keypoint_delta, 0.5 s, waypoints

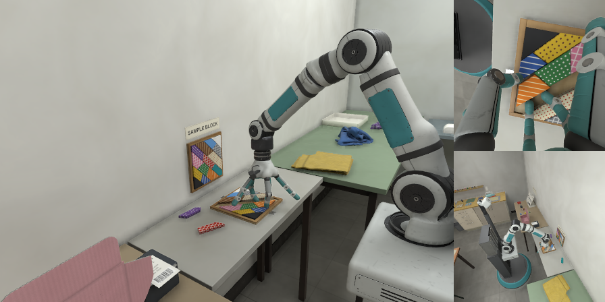R 113 515 959, 2 99 -17, -17 17 97, 47, tips 0 -32 147, 113 -37 129, 18 26 147, -19 26 147, -110 -36 132. Base. Camera 542, -1 32 95, 100 4 0

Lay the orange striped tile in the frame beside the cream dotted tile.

R501490491498503507498499508t500500500i499500500m500500500r500500500l498499498 B500500500
